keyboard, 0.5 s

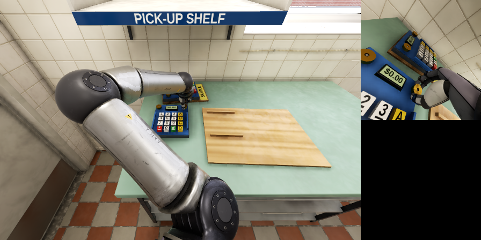R 18 416 516, 0 100 0, 24 0 97, 18, tips 12 24 104, 20 54 105, 5 55 105, -8 37 47. Base. Head -67 45. Camera 458, 0 70 71, 100 0 0

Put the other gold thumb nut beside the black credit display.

> f1 e41 x15
